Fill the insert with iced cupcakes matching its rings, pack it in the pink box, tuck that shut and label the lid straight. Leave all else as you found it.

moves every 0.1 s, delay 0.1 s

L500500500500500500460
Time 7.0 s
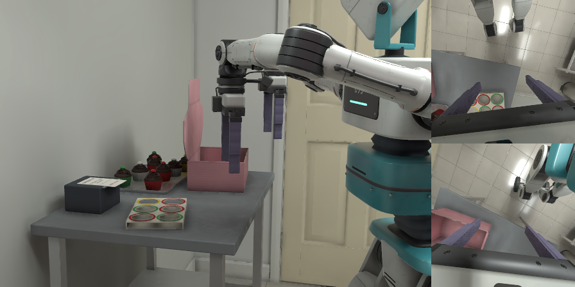C510 R543557619500600500511500401128e586516675 L509565542500600500512500401128e540499474

L504498496500500500460
L511494490500500500460
L520489482
L528485474
L533483469500500499460
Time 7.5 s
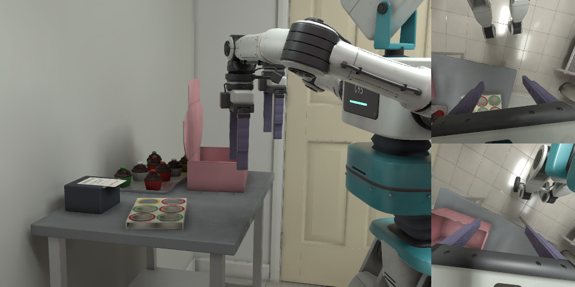C510 R542557619500600500511500401128e586516675 L517561535499600500512500401088e542495464

L535481466
L535482466
L534482469
L528486474499500499500e517491474
L520490481e514492482
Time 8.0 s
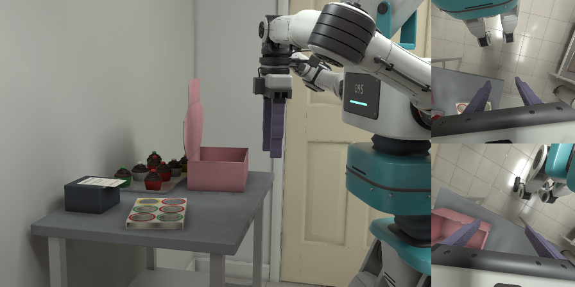C510 R543557619500600500511500401128e586516675 L534552518499600501511501401069e551490445

L512494490
L505498496
hold
hold
hold
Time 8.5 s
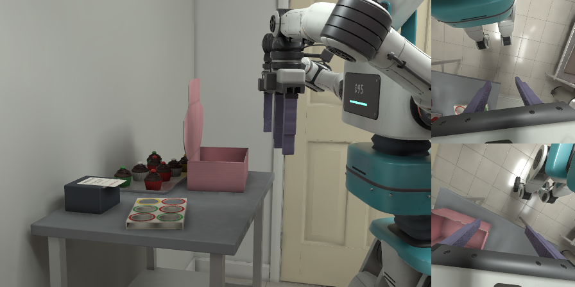C510 R542557619500600500511500401128e586516675 L537550515500600500512500401069e553489442

B500500498
B500500493
B500500486
B500500479
L500500501 B500500473
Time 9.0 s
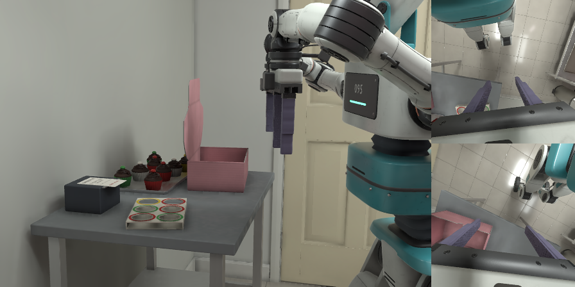C510 R546557622500600500508500400128e591516676 L537550518500600500508500400069e550489445

B500500466
B500500460
R501500501 B500500454
B500500448
B500500442
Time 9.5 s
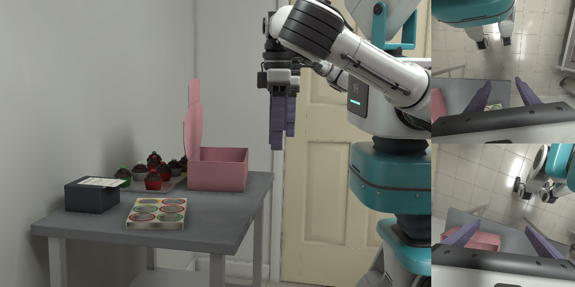C510 R560557633500600500492500400128e613516679 L534550532500600500492500400069e535489457

L500499501 B500500438
B500500434
B500500429
B500500425
B500500423
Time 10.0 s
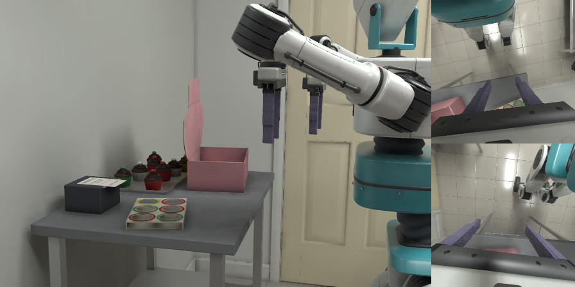C510 R585557645500600500466500406128e649516676 L535550554500600500467500406069e517489482

B500500421
R501500500 B500500418
B500500417
B500500416
B500500416
